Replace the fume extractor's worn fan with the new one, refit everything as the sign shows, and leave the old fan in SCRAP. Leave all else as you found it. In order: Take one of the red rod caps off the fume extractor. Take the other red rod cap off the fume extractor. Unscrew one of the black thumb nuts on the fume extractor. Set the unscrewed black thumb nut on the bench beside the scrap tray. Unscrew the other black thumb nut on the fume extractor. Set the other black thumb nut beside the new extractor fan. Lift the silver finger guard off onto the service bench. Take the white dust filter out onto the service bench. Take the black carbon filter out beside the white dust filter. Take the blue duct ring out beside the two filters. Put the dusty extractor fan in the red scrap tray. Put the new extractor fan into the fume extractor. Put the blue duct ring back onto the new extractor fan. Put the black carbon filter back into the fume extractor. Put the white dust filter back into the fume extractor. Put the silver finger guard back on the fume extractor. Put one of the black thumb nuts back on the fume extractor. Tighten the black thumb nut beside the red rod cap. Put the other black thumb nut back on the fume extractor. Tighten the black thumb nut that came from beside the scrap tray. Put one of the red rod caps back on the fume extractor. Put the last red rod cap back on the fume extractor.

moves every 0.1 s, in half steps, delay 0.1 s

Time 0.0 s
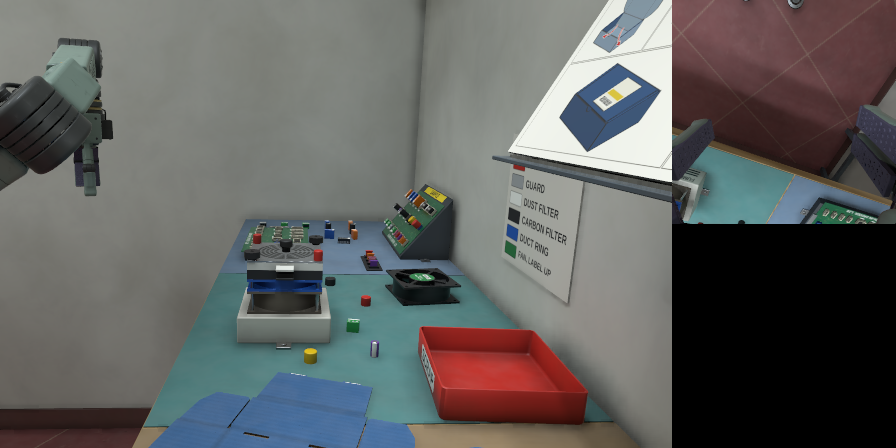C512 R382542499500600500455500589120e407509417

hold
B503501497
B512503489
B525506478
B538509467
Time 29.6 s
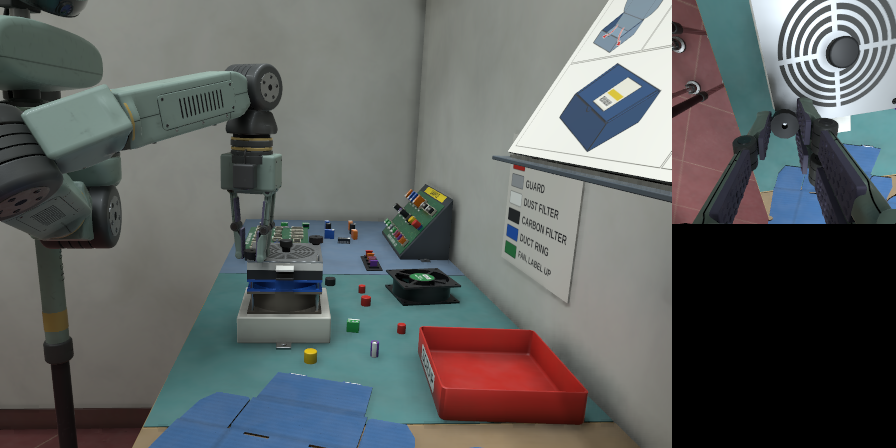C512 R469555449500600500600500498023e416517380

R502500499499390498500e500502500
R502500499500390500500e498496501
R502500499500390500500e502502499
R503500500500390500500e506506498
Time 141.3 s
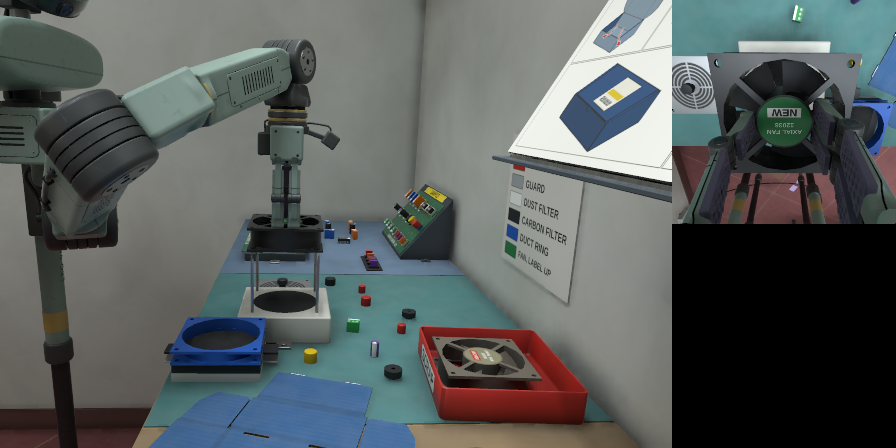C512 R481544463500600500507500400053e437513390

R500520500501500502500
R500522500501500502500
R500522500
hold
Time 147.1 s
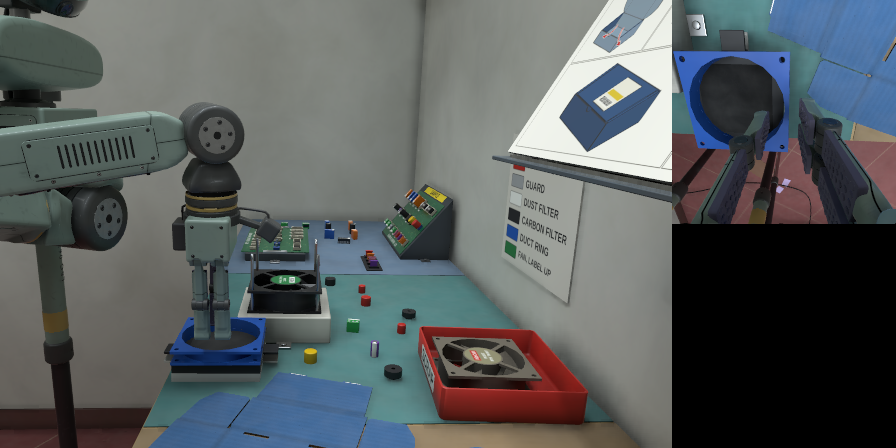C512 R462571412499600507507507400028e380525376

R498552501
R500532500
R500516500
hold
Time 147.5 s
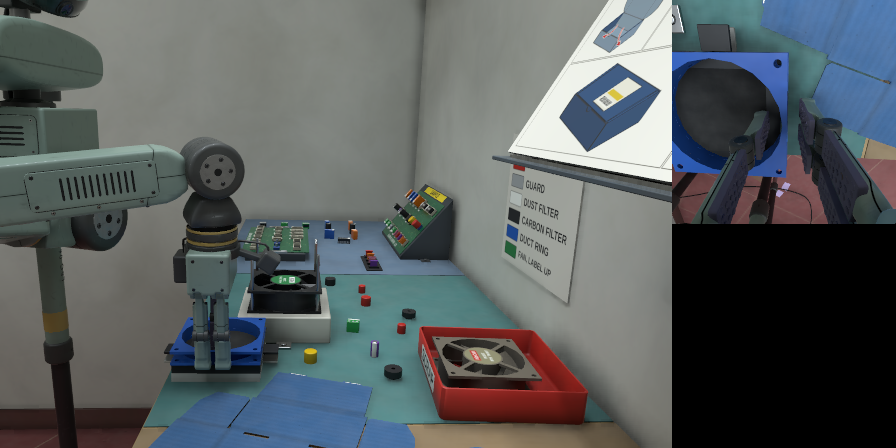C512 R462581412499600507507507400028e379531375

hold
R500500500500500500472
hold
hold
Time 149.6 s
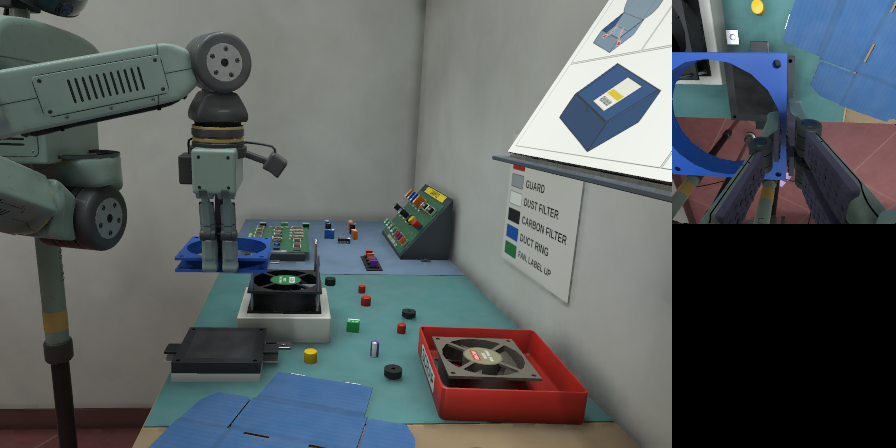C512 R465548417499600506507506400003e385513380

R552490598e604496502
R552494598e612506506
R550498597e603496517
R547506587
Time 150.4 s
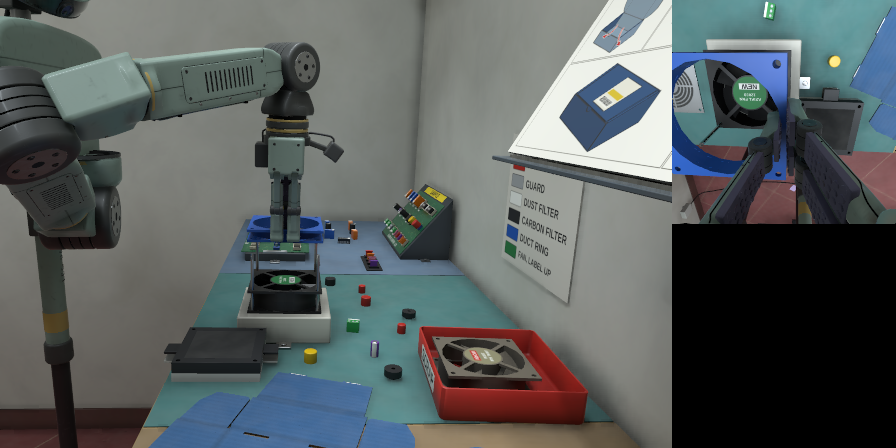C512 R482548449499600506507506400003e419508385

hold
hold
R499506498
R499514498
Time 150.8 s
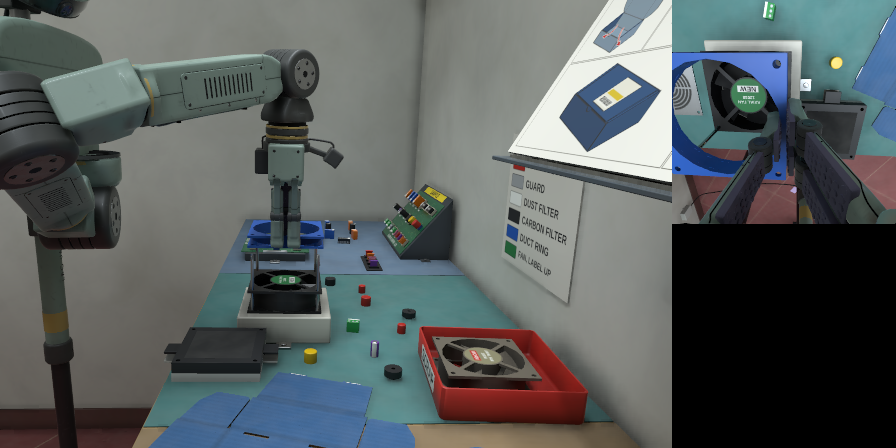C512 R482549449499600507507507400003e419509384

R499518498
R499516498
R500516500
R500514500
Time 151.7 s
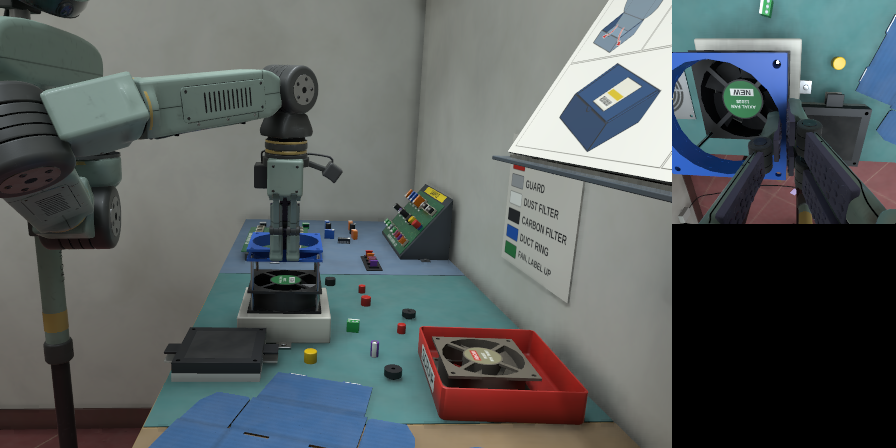C512 R482555449499600507507507400003e418511383

R500524500
R500534500
R500536500
R500538500
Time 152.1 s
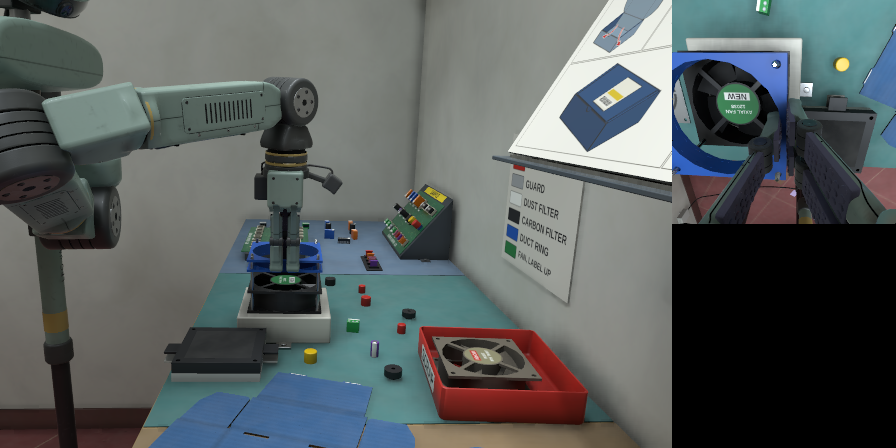C512 R482560449499600506507507400003e419513382

R500536500
R500530500
R500520500
hold
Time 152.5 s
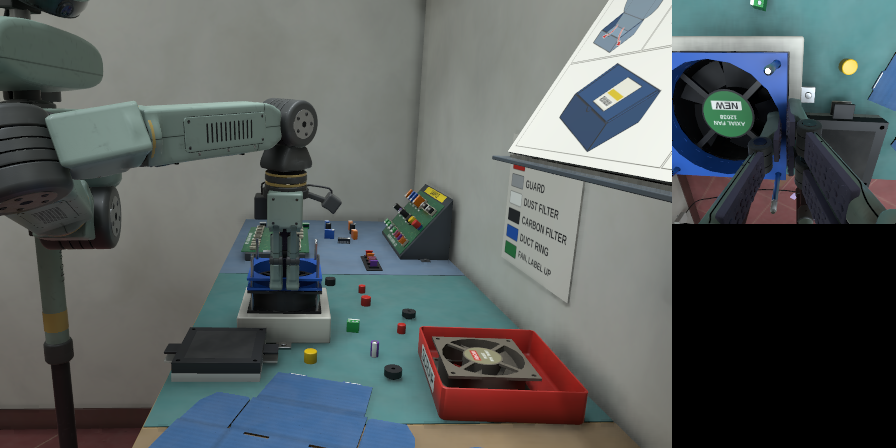C512 R482567449499600507507507400003e419516381

hold
R500502500
R500500500500500500522
hold
hold
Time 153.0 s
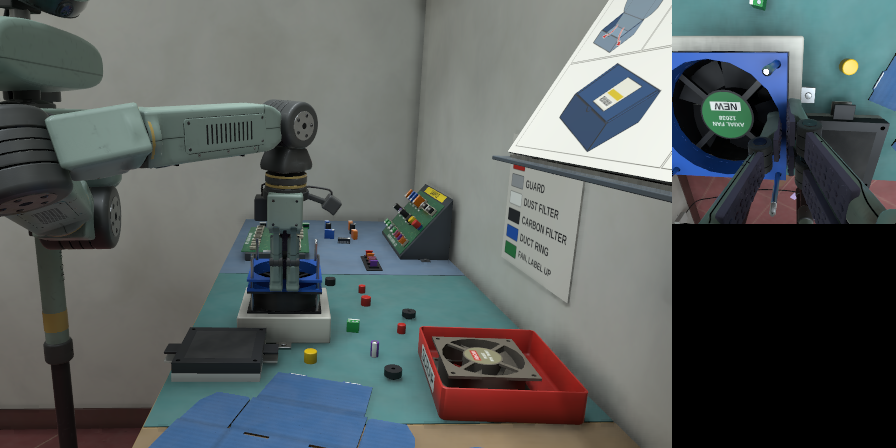C512 R482567449499600507507507400006e419516381

hold
hold
hold
hold
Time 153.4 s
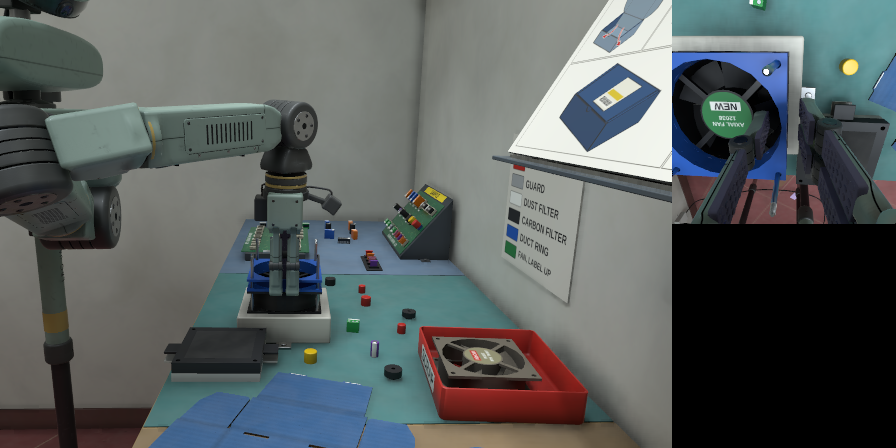C512 R482567449499600507507507400028e419516381

hold
R500482500
R500460500503500500500
R499430498504500499500
R494416495504500499540
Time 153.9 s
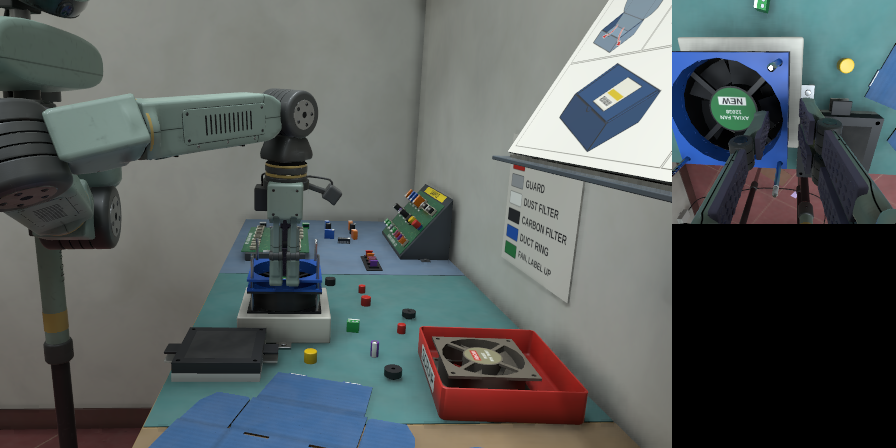C512 R482562449499600508507508401028e419515382

R473432473503500500540
R450462447501500502540
R434494432500500500540
R429516425500500500540
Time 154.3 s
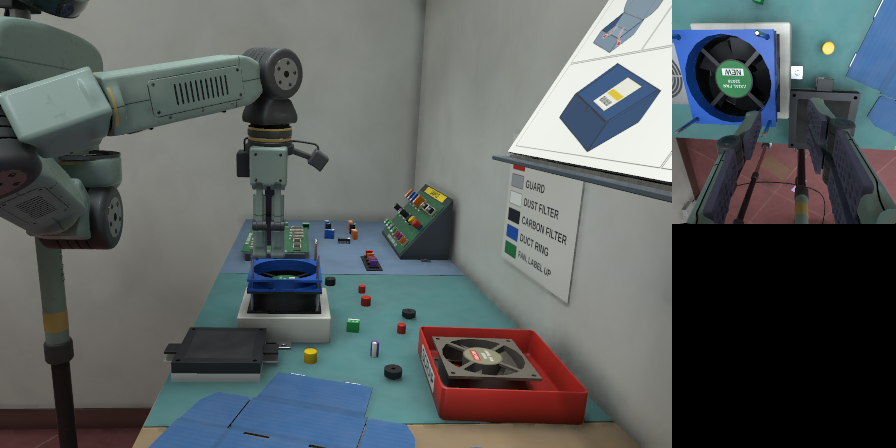C512 R475549441500600510507510401048e411513381

R435542429501500502540e397540480
R445562441501500502540e403530491
R464582464501502502540e432534494
R485592486500500500540
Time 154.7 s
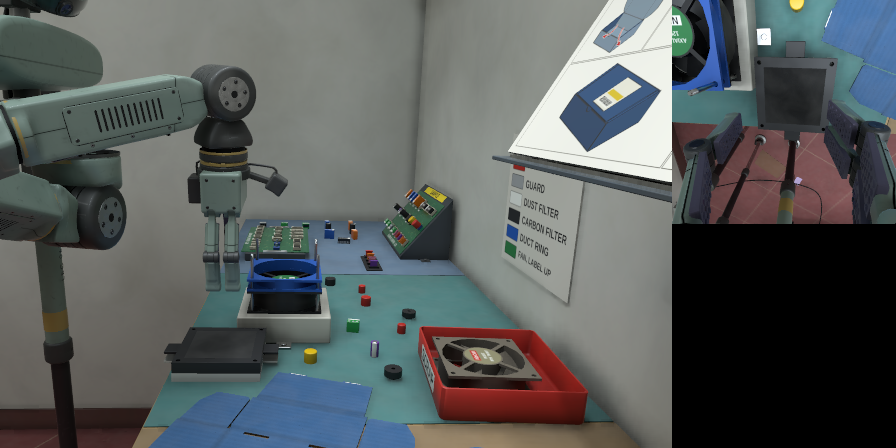C512 R462559428500599511506511401083e390521376

R498578497498500501533
R500554500
R500526500
R500508500
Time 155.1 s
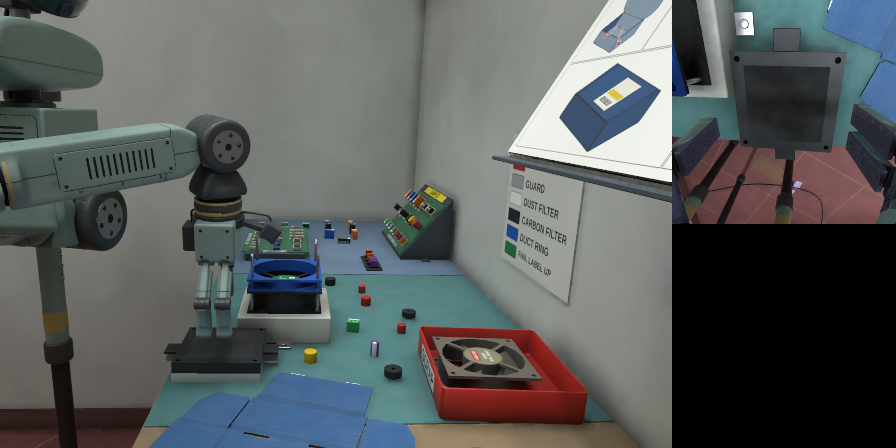C512 R461574427499599510506510401118e385528375

hold
hold
R500514500
R500528500
R500538500
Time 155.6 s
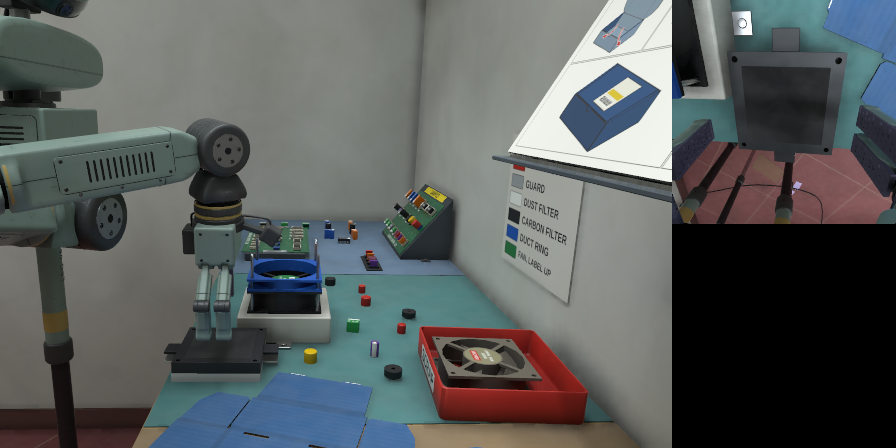C512 R461575427499599510506510401120e385529375

R500542500
R500540500
R500534500
R500518503
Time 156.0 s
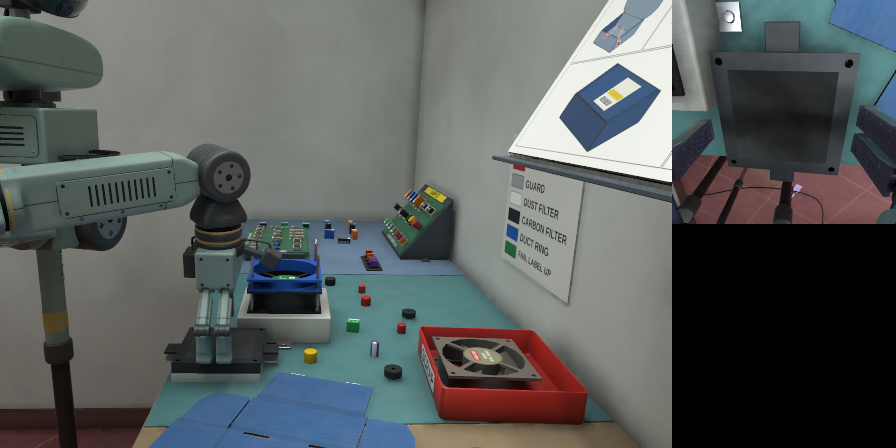C512 R461584427499599510506510401120e385533374

R499506506
R498500511
R499500513
R501502512497500500500
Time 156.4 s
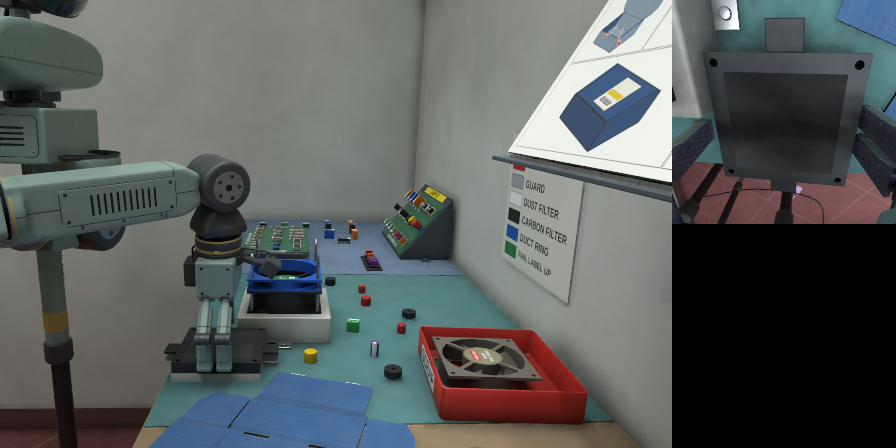C512 R461586428499600510506510401120e385534374

R500504510492500499500
R500506510487498499500
R500506510487498499500
R500504510492498499500
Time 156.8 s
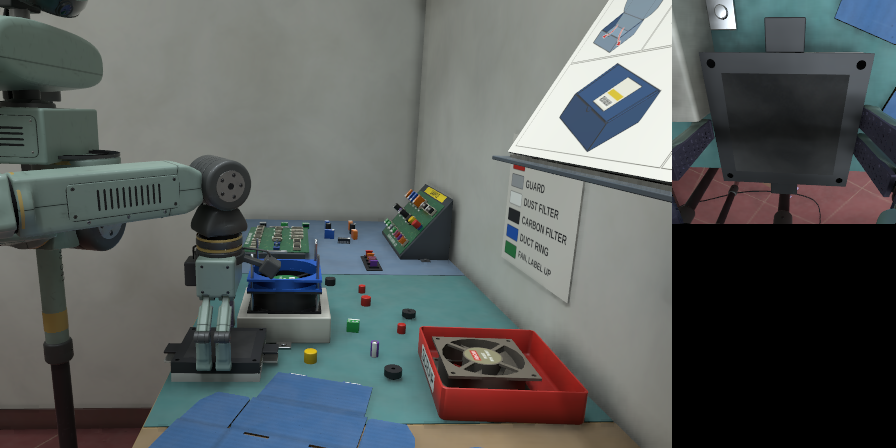C512 R461587428500600503505503400120e388531374

R500502510497498500490
R501500504
R501500502
R500498500
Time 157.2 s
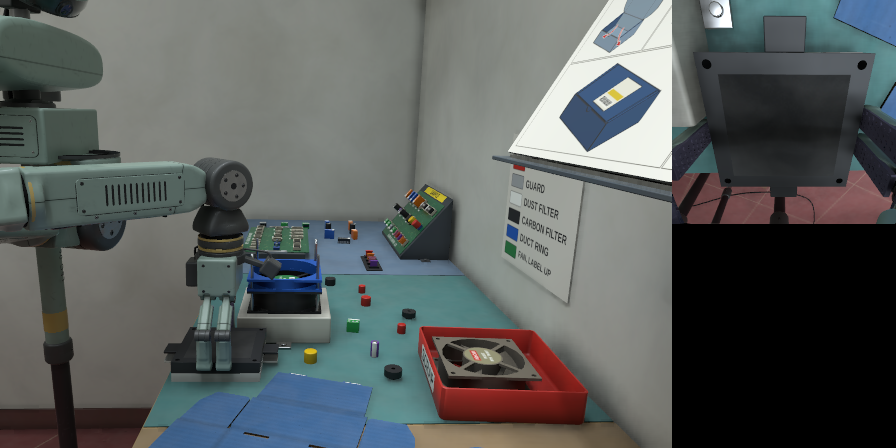C512 R461588428500600499505499400120e389530374

hold
hold
R501500502
hold
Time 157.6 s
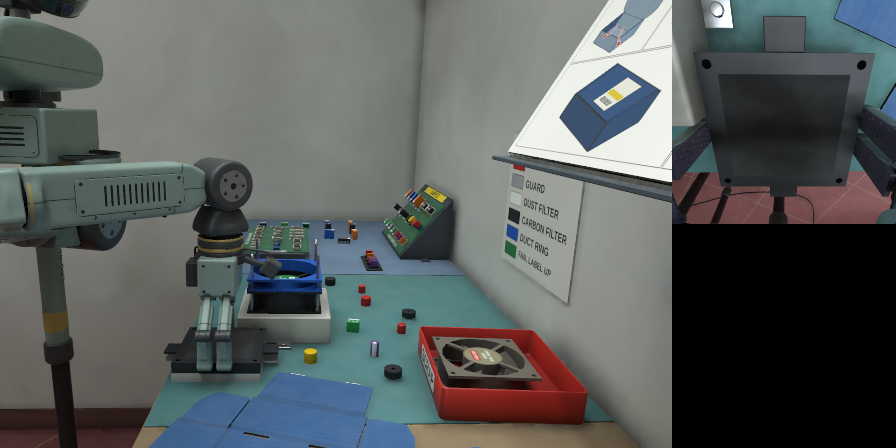C512 R461588428500600500506500400119e389530374

hold
R500478500
R500454500
R500422500
R500398500
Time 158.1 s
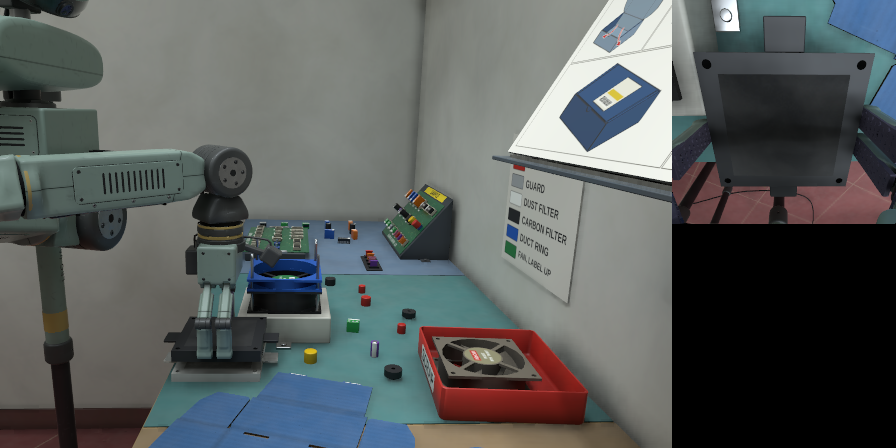C512 R461581428500600500506500400119e388528375

R500388500
R501388502501498502500
R508398514501482502500
R516418530500462500500
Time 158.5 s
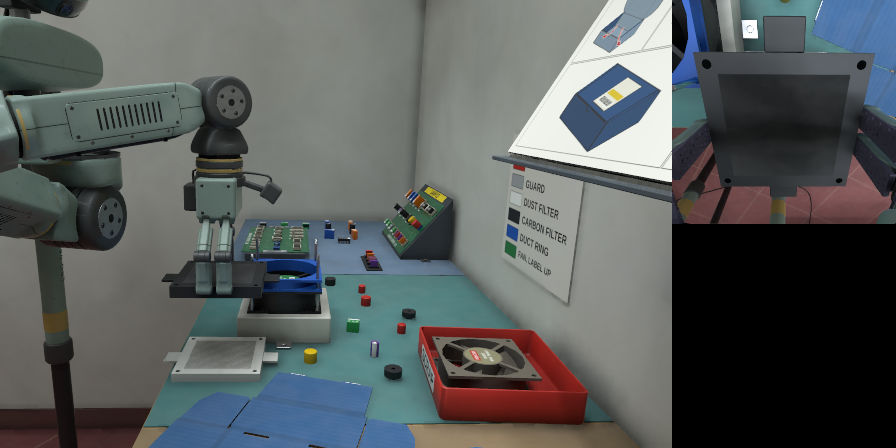C512 R461558428500600500508500400119e388518378

R527448545500444500500
R532478551500432500500
R533494557500426500500
R533494557500426500500e580498512
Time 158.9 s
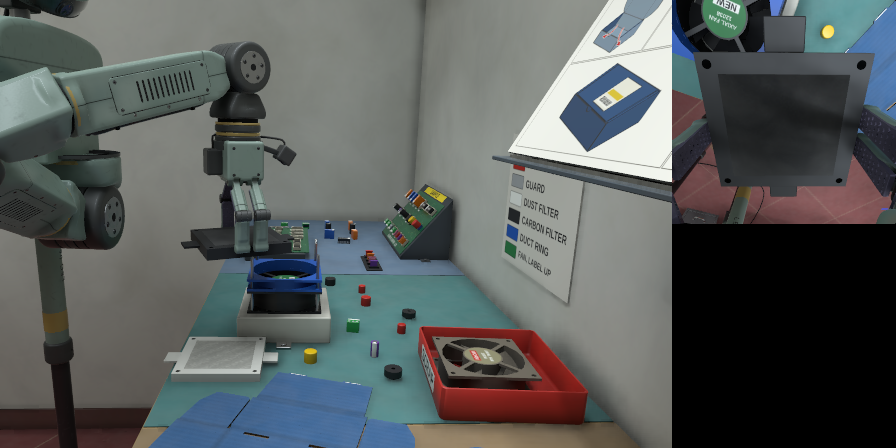C512 R467549438500600500549500413119e402515379

R532494558500426500500e568482520
R532494558500426500500e574492521
R533494557500426500500e581506521
R533496557502426499500
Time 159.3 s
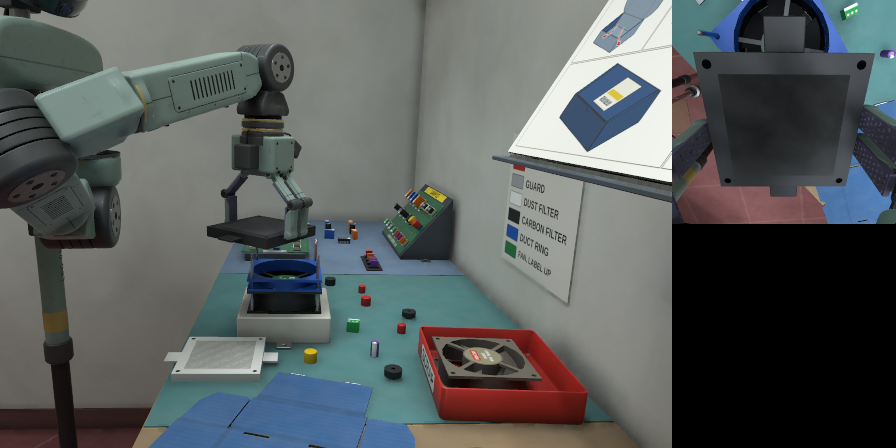C512 R474547450499600500587500451119e419513382

R533498560502424499500e572502529
R529506555500430500500e556490531
R521520537499452498500e536498519
R510534517502476499500e517516503
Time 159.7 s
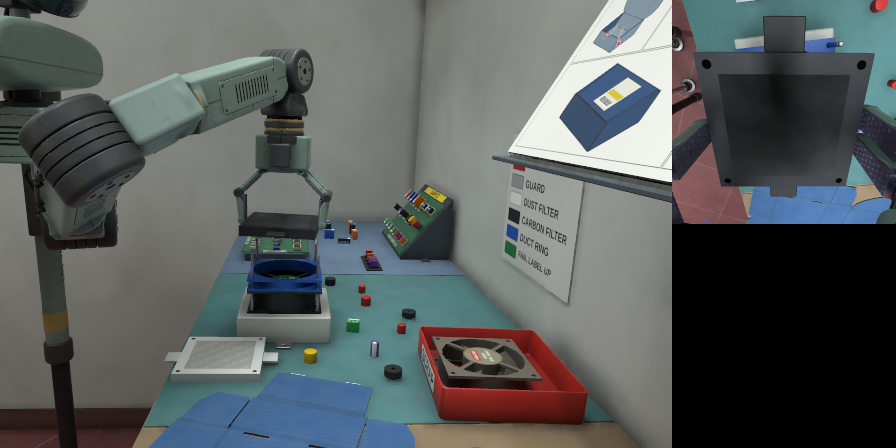C512 R480548462499600499600501501119e434514388

R502526503502492499500
R500510500
hold
hold
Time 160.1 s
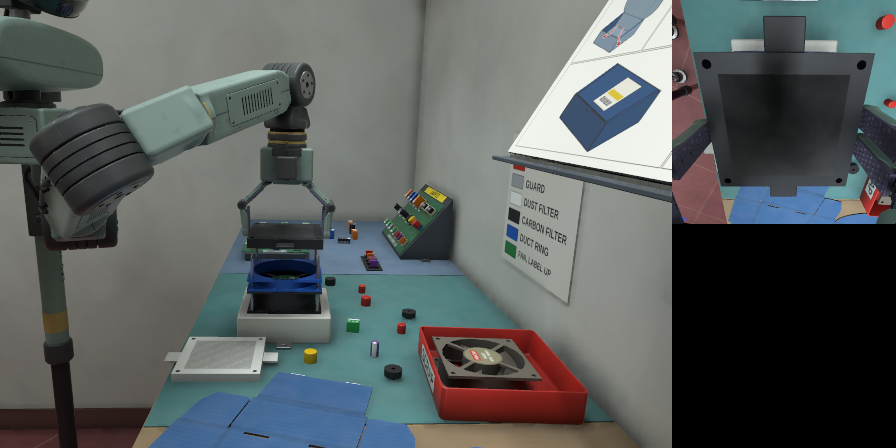C512 R481553463500600500600500507119e436516389

R502504499
R502510499
R500516500
R500516500
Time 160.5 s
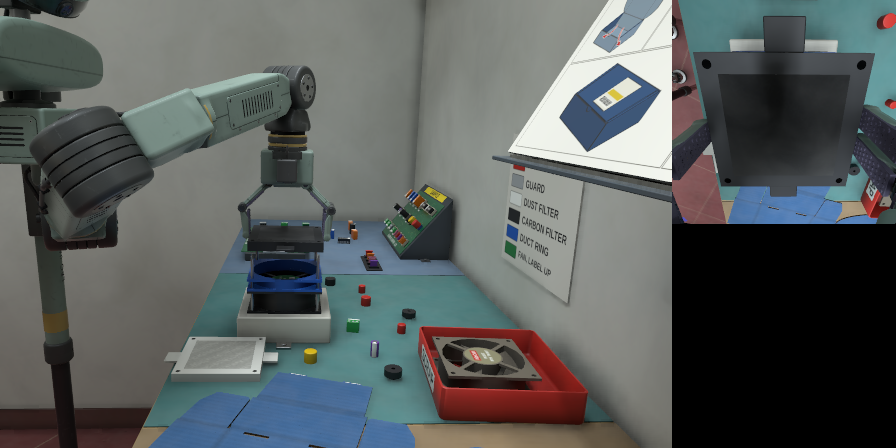C512 R481554463500600500600500507119e436517388

R500514500
R500514500
hold
R500508500
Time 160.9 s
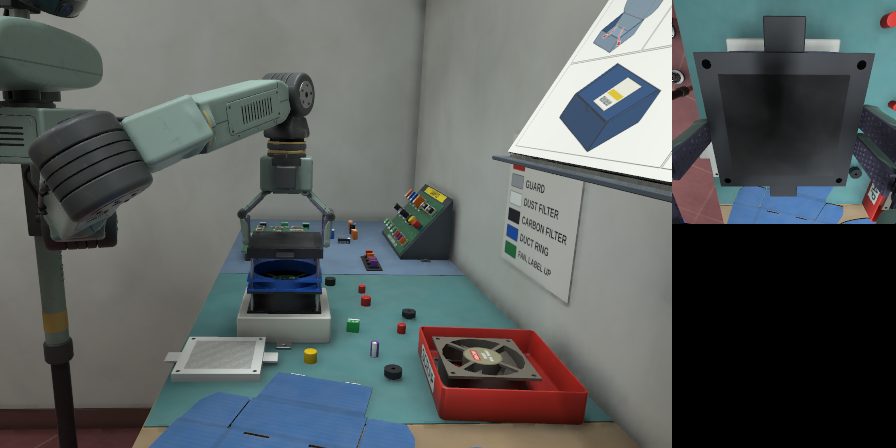C512 R481556463501600500600499507120e436518388

hold
hold
R500514500
R500524500
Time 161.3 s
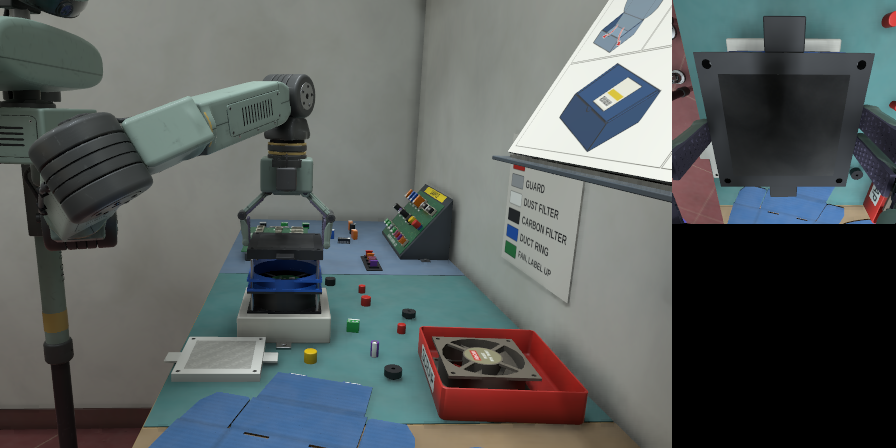C512 R481557463501600500600499507120e436518388

R500532500
R500534500
R500532500
R500532500
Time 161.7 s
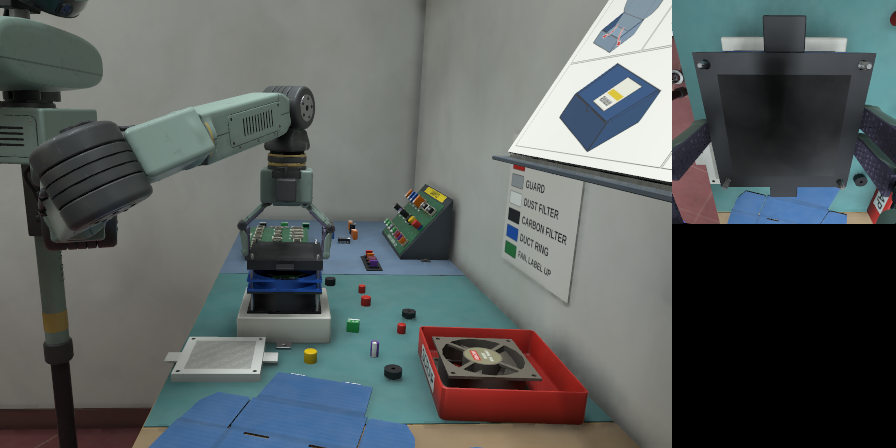C512 R481562463500600500600500507120e437520387

R500530500
R500526500
R500524500
hold
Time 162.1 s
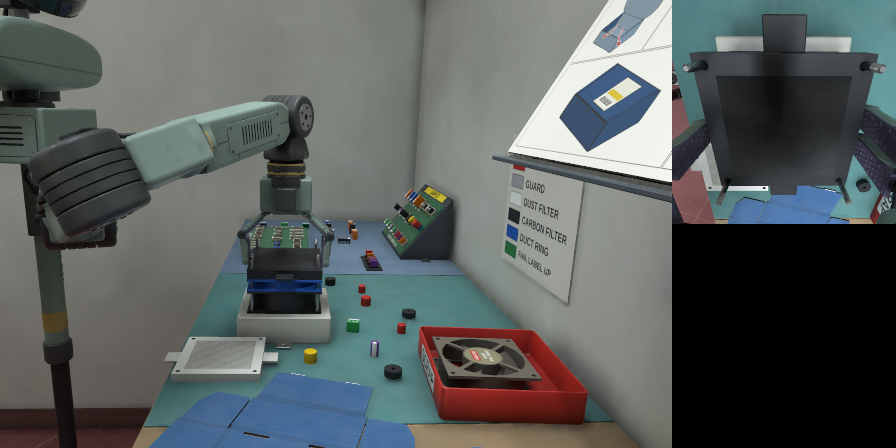C512 R481565463501600500600499507120e437522386

hold
hold
R502522499
R502526499
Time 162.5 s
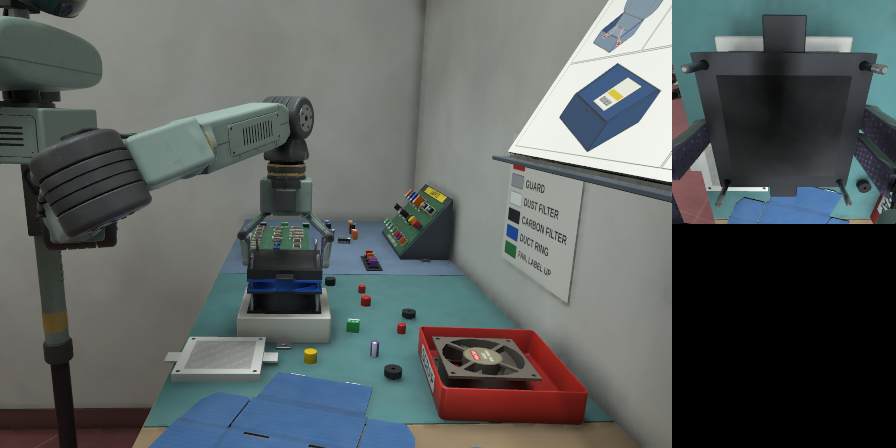C512 R481565463501600500600499507120e437522387

hold
hold
hold
R500510500
R500502500500500500510
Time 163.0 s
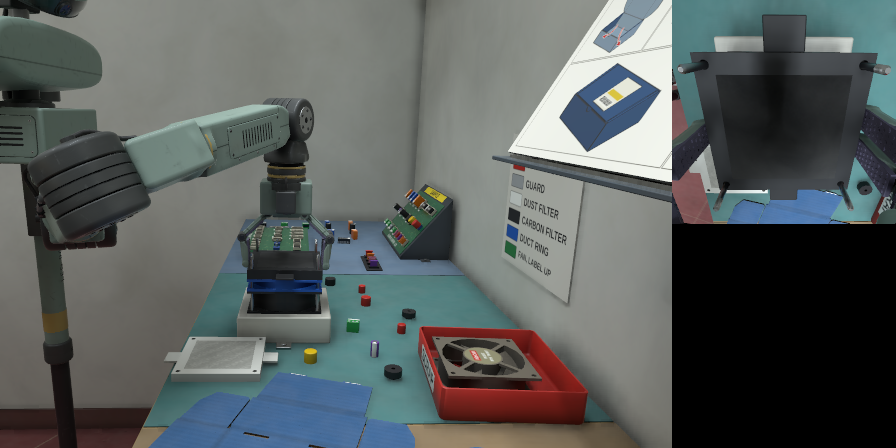C512 R481566463501600500600499507120e437523386

R500500500
R500498497
R502496486
R504494470
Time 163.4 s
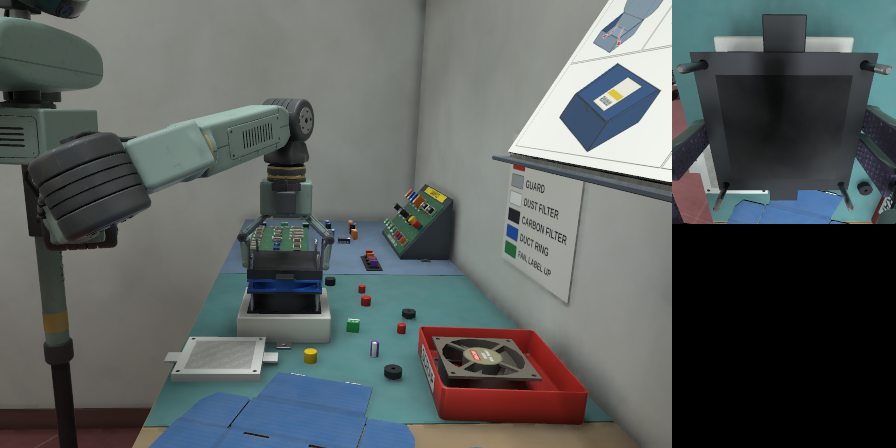C512 R481566463501600500600499507120e436523386

R504490453e460486485
R505486442e448470486
R505476442e452474488
R505466448
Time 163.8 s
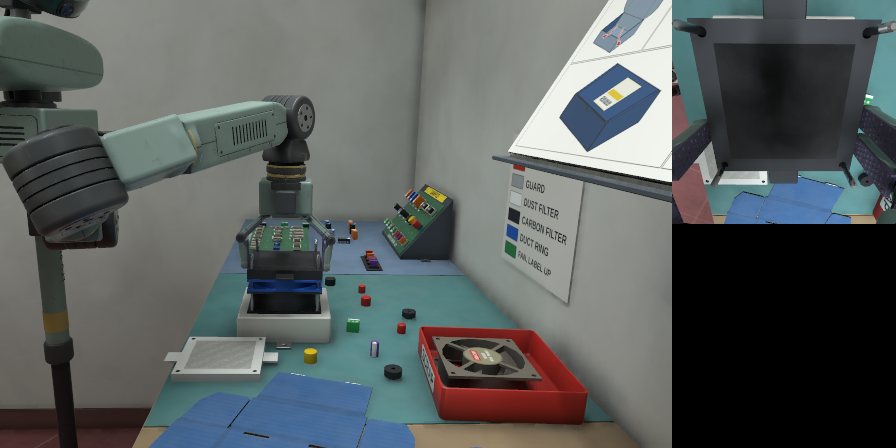C512 R482565457500600501600500507120e430520384

R503462463
R502468482
R501482494498500501500
hold
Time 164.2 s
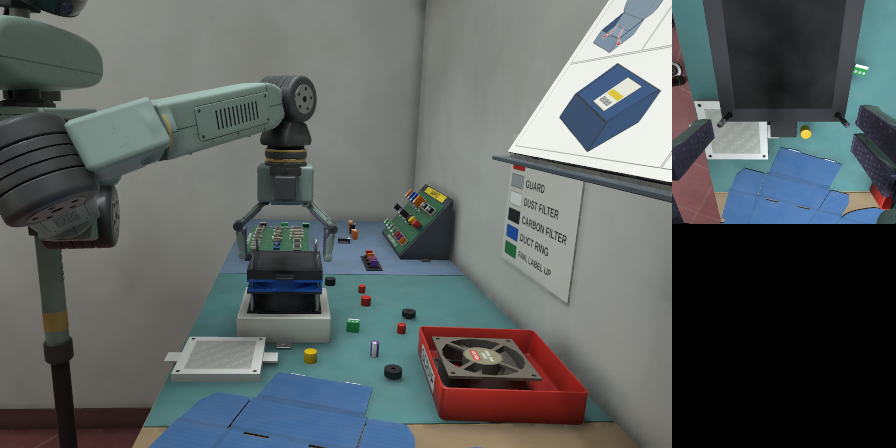C512 R482558449501600501600499507120e424518382

hold
hold
R494488495500512507500
R485478486500528514500
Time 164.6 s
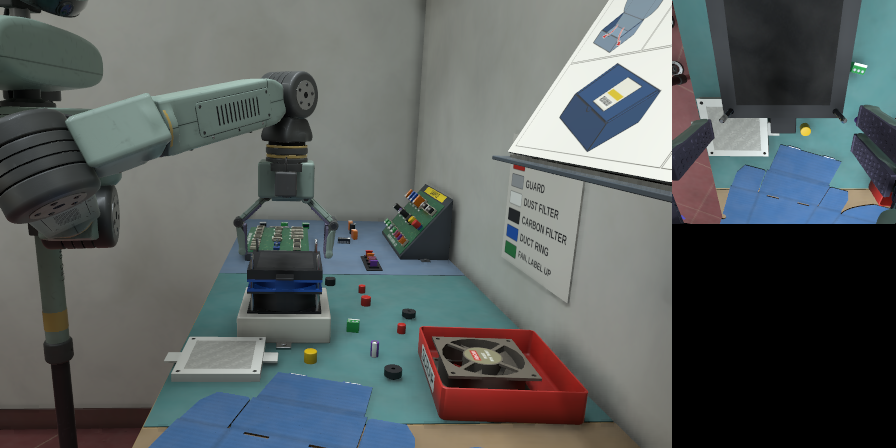C512 R482557449500600500600500507120e425518382

R472482471500560507500
R460494457499588498500
R451502449499602498500
R452506450502602503500e411500485
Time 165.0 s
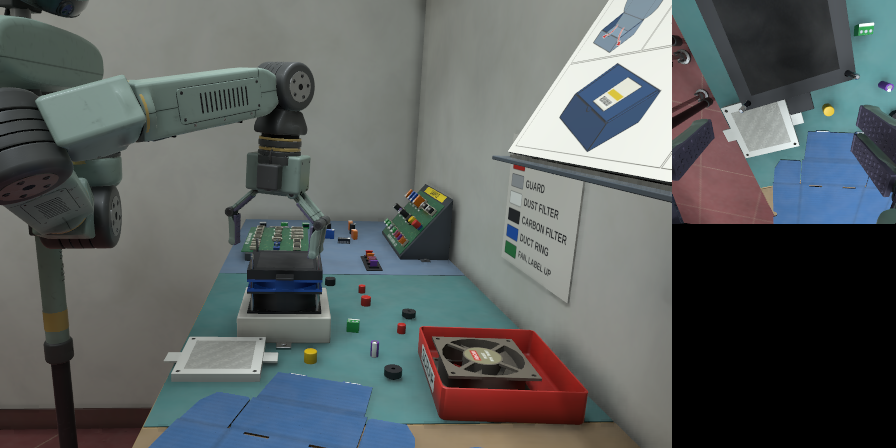C512 R477554443496600501594504467120e415512382

R454506452505602504500e413508488
R454510452506602505500
R455526454505598504500
R461548462505584504500
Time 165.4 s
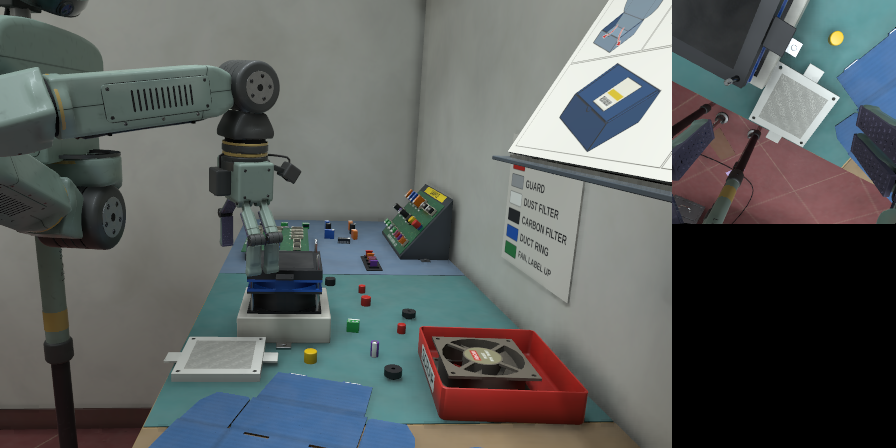C512 R467555433497600507545508411120e394511380

R475578476504552502500
R490596490502520499500
R499588498500504500500
R500560500
